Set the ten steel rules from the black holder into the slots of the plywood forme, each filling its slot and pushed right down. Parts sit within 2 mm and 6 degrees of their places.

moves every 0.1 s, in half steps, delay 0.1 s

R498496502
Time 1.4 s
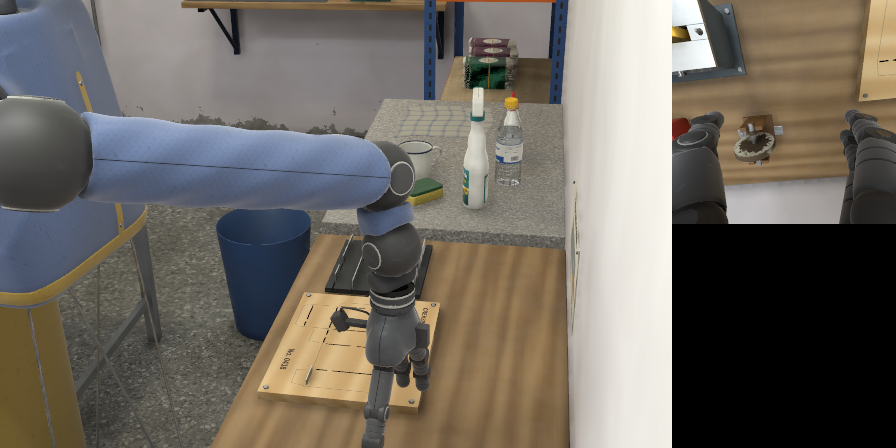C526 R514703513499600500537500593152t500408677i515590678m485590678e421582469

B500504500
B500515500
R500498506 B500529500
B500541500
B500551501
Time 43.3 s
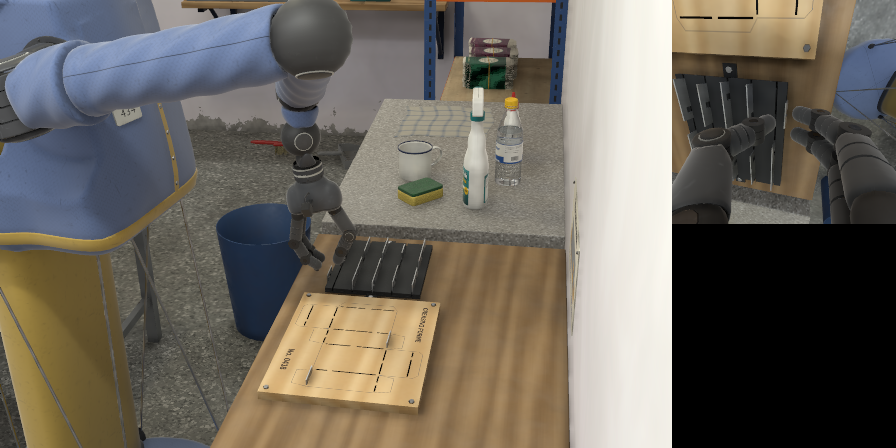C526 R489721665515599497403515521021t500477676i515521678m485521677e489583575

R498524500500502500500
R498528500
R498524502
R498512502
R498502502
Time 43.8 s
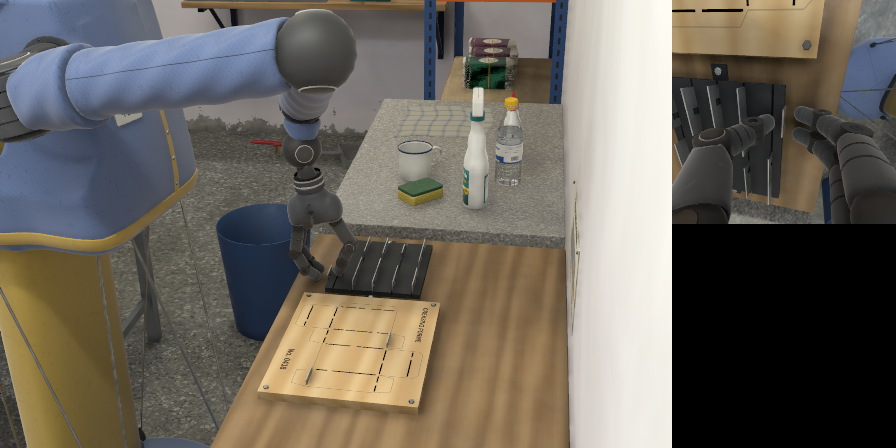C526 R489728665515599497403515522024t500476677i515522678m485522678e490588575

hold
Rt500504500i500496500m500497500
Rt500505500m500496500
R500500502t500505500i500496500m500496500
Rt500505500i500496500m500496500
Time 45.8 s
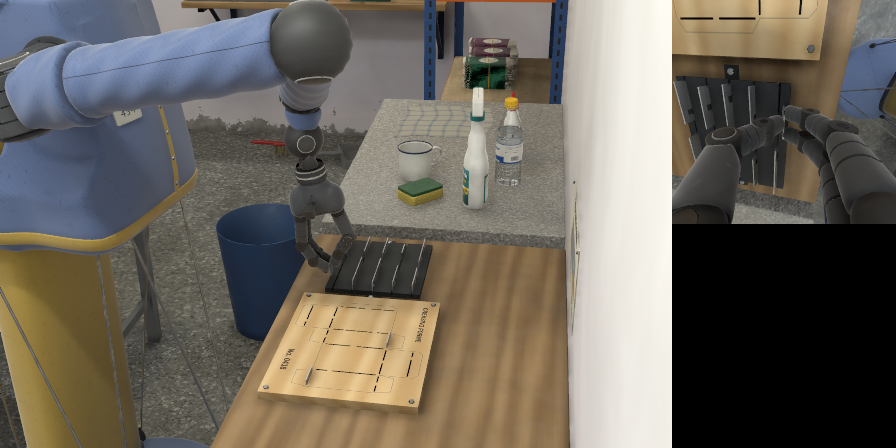C526 R491722665515599497404515521000t500490675i515508677m485508677e489585574

R520486497
hold
hold
hold
hold
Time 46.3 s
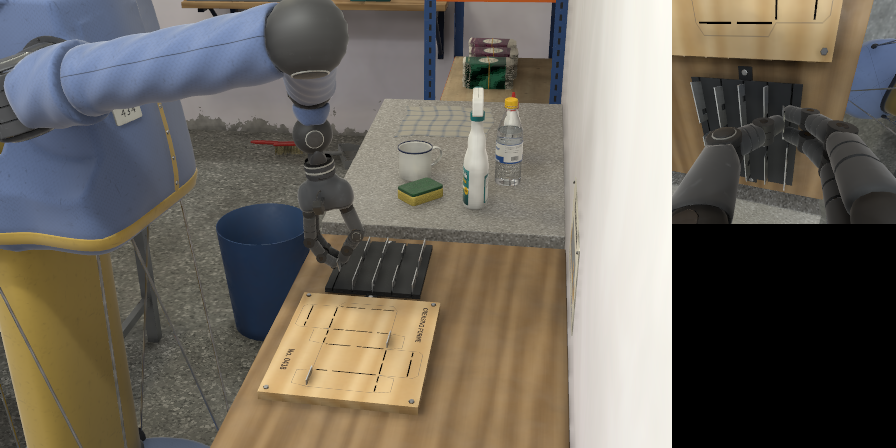C526 R494719664515599497404515522000t500490675i515508677m485508677e487582573

R501484488
R506472467500500502500
R509478435500500506500
R513492407501500508500e444498398
R516498391503500508500e432500389
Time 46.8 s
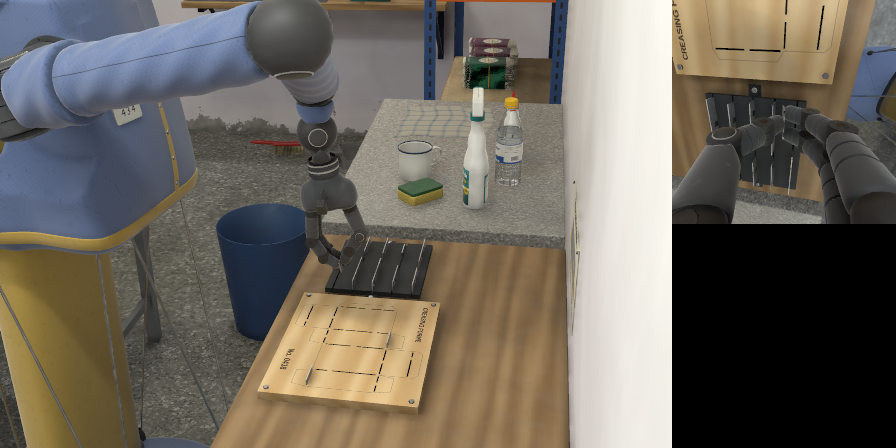C526 R496716653512599497403512522000t500490675i515508677m485508677e482579563

R516498389503500508500
R516496391500500506500
R516498391498500506500
R516498389501500508500e428502421
R516498389501500508500
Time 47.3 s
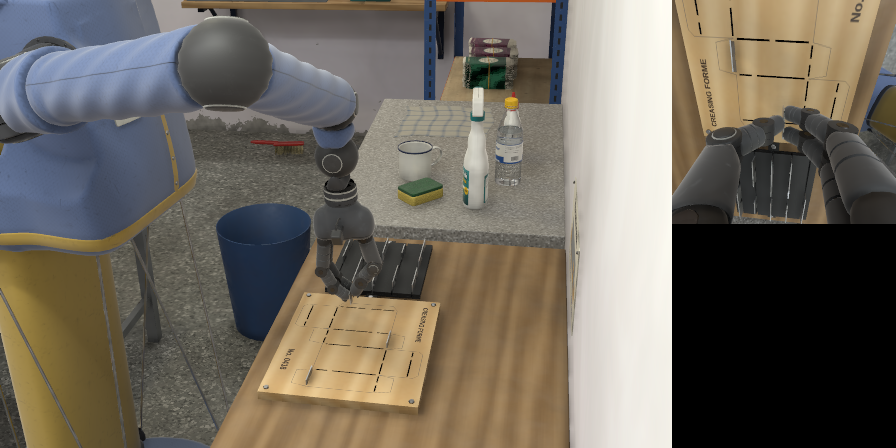C526 R500716622505600499402505521000t500490675i515508677m485508677e463580536

R516496389501500508500
R516498389501500508500
R516496389500500506500e438502450
R516498389498500506500e447496462
R514500393499500508500
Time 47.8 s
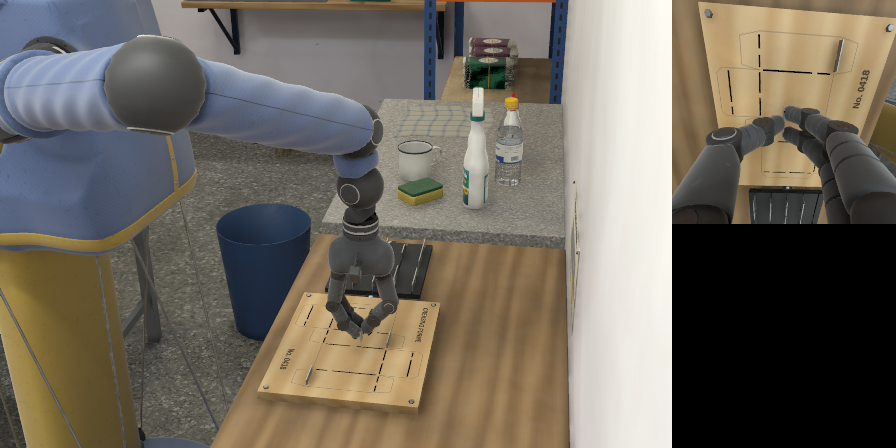C526 R505716590497600502402497521000t500490675i515508677m485508677e444581518

R515504401501500508500
R511512427
R505518456498500502500t500522489i500479489m500480490
R503514482
R502506498
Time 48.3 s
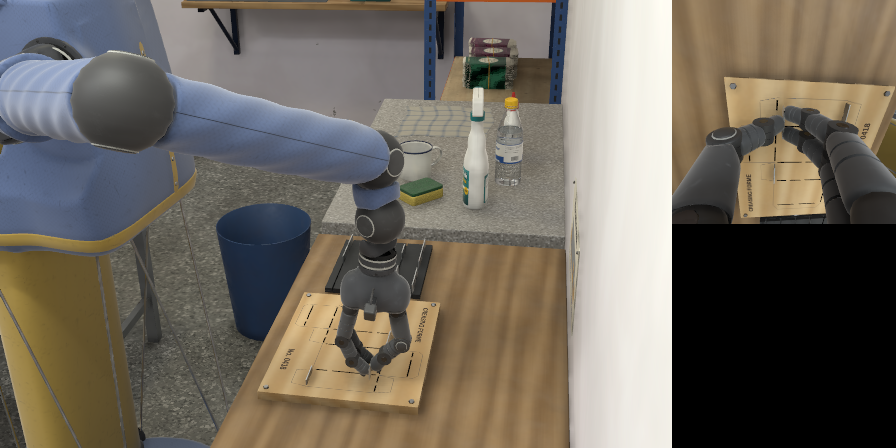C526 R508719569492600503403492521000t500490675i515508677m485508677e435583512

R498502504
hold
hold
hold
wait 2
R500496506
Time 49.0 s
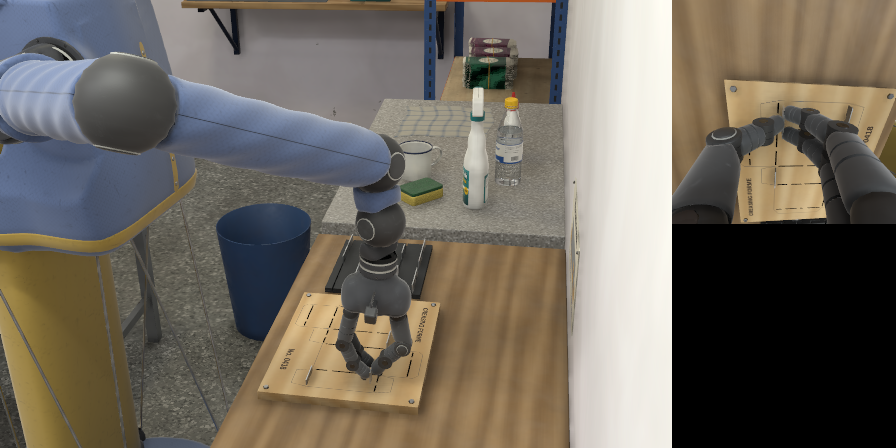C526 R508720569492600502403492521000t500490676i515508677m485508677e436584512

hold
hold
hold
R504502500
R508508499
R506512502
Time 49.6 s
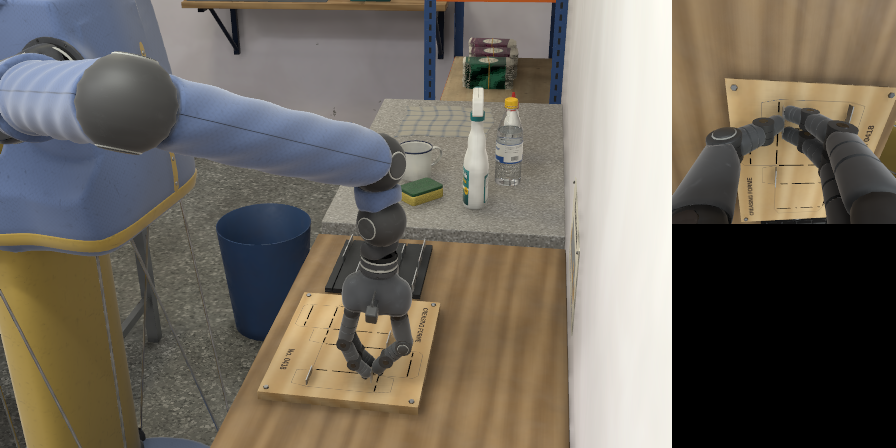C526 R508721569492600502403492521000t500490676i515508677m485508677e436584512

R502510502e506506502
R500506502
R500502502
R498504502
R498504500
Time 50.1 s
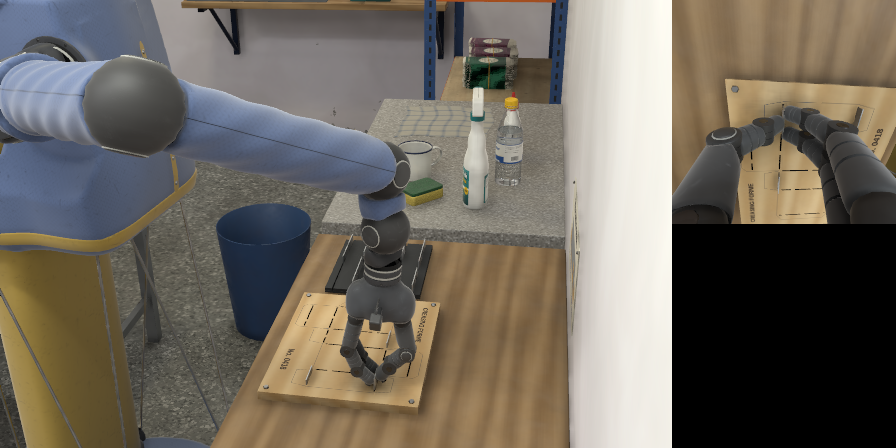C526 R509724569492600502403492521000t500490676i515508677m485508677e438585513

R498504500
R498504502
R498504502
hold
hold
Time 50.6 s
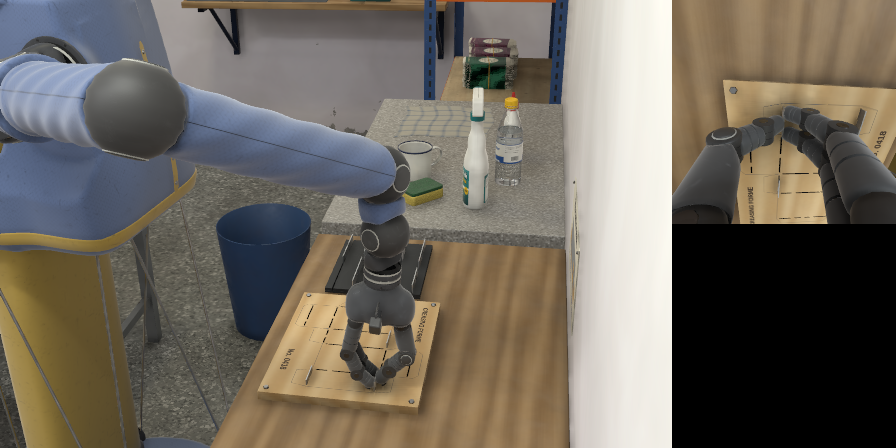C526 R509725569492600502403492521000t500490676i515508677m485508677e438586513

R498500502t500516492i500484492m500485493
Rt500506498i500494498m500495498
Rt500499500i500501500m500501500
R498494502t500498500i500502500m500502500
R498480504t500497500i500503500m500503500
R500468506t500503499i500497499m500498499
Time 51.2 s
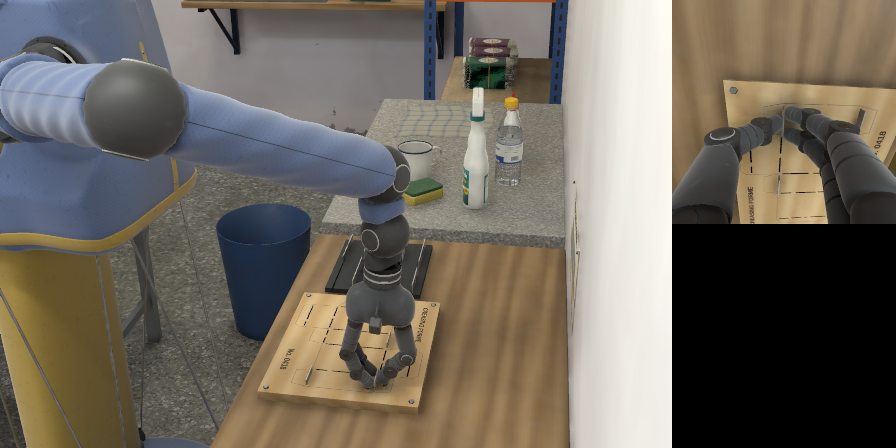C526 R509725569492600502403492521001t500487676i515510678m485510677e438586513

R500474506t500514494i500489496m500490496
R500488504t500523489i500482492m500483493
Rt500499502i500500502m500501502
R500500502t500499501i500500501m500501501
R498502502t500509496i500492497m500493497
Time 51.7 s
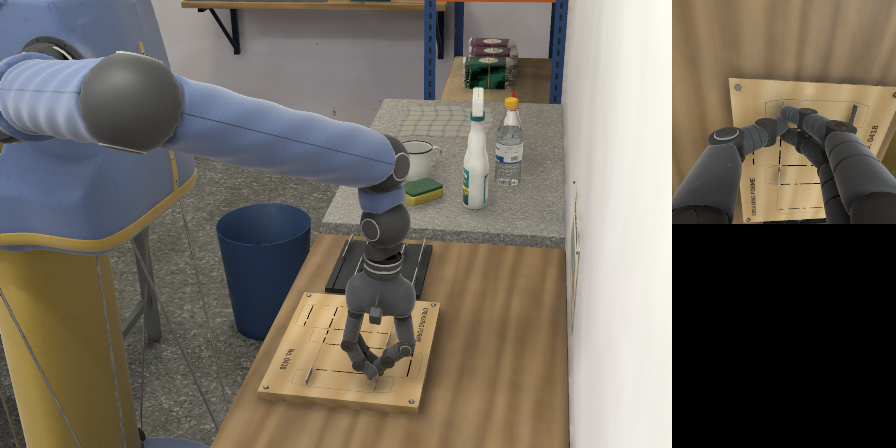C526 R509721569492600502403492521000t500493675i515505677m485506677e437584513

R498504502t500521489i500482491m500484492
R498508504i500484492
R498512504t500513494i500489495m500490496
R500516502i500488495m500490496
R500520502t500519488i500483491m500484492
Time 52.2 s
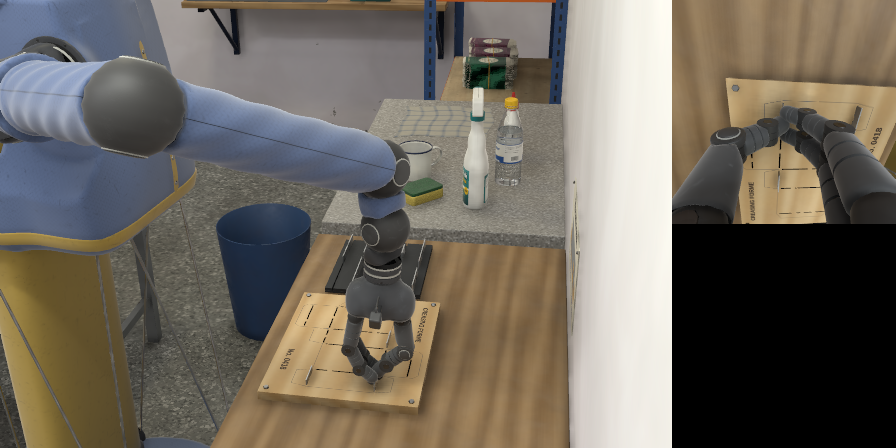C526 R509723569492600502403492521000t500496674i515504677m485505676e438585513

R498514502t500520489
hold
Rt500519489
hold
R498508502i500483492
R498494502t500511494i500490495m500491496e498496500
R498476504t500497500i500503500m500503500e494486500
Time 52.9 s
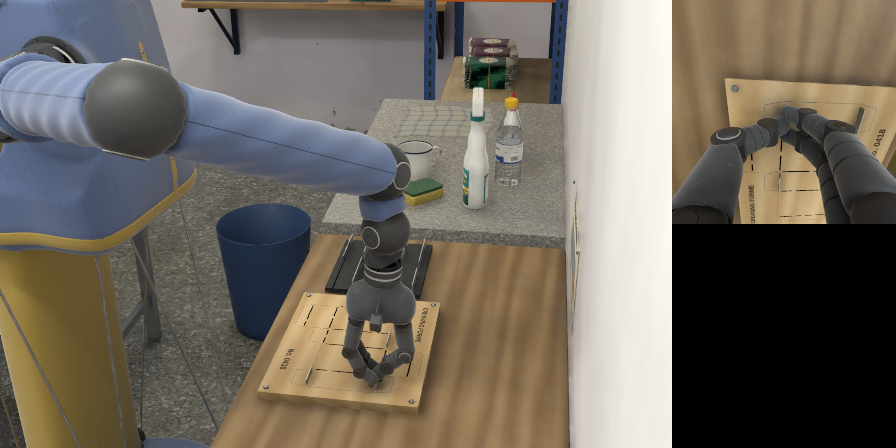C526 R510724569492600502403492521000t500496673i515504676m485504676e438586513

R499462518t500487503i500512502m500512502e498480504
R503456540t500486503i500513502m500512502
R510472575
R516490605t500495501
R519500619e572504555
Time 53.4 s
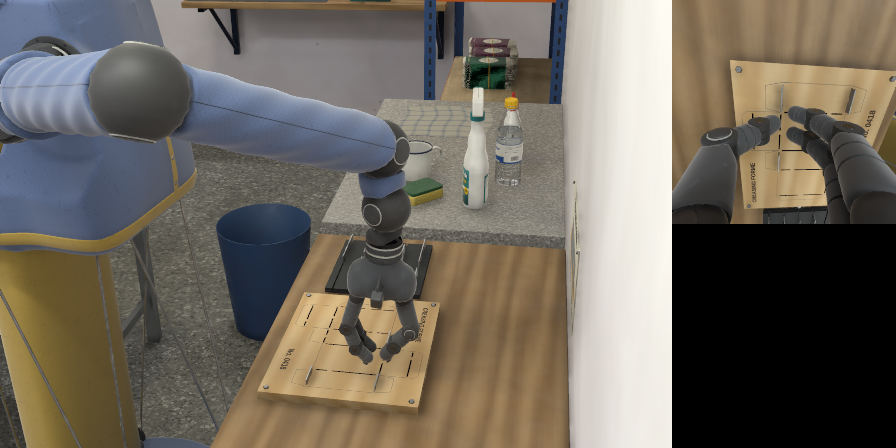C526 R511717578493600502403492521010t500483676i515516678m485515678e441581516

R517498623e573502561
R517496625e571506563
R517496625e569510565
R515498625e569510571
R517498623e565510571
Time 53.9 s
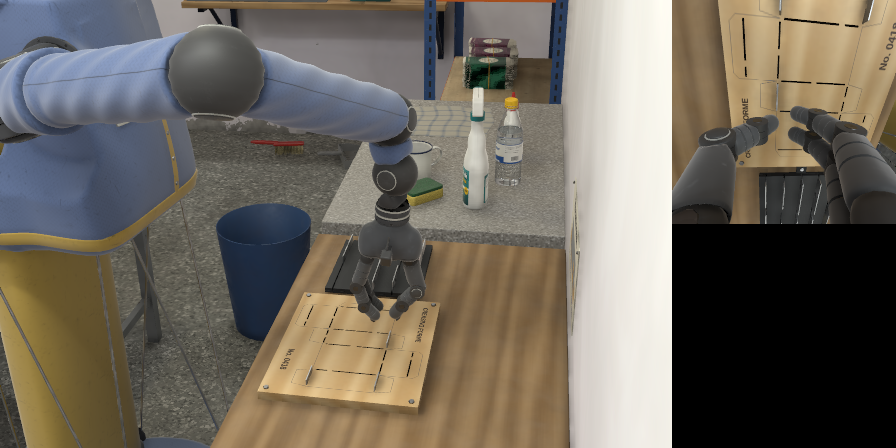C526 R516717611492600501403492521013t500482677i515517678m485517678e462582534

R519498625e566514579
R517500623e562516580
R515504621e558518582
R514508611e552520578
R512510583e536518557
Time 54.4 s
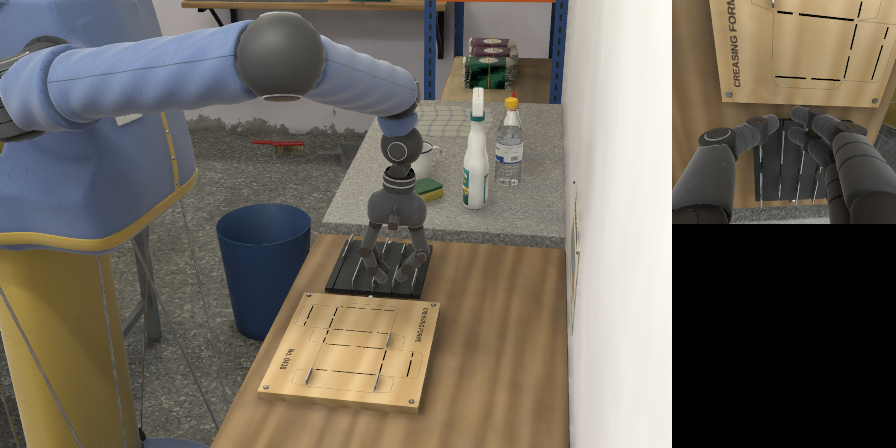C526 R521718644492600501403492521013t500482677i515517678m485517678e480584558

R506510550
R502506522
hold
R498498502
hold
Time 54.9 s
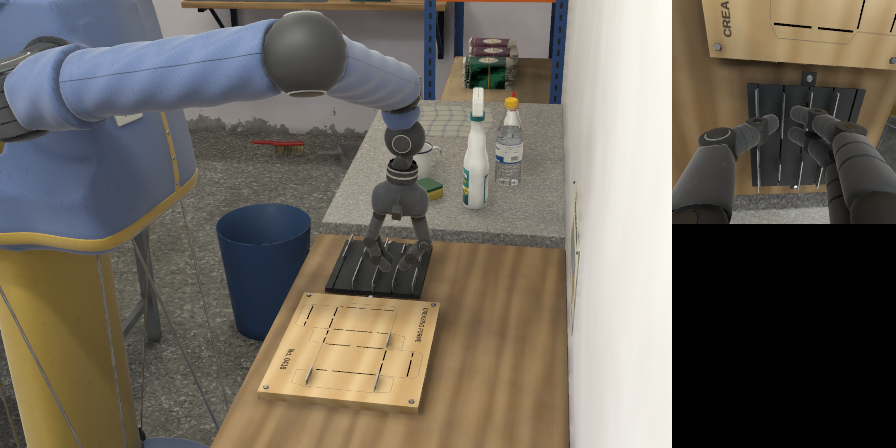C526 R523720657492600501403492521013t500482677i515517678m485517678e486587567

R498502504
R498514504
R498524504
R500526504
R500522504
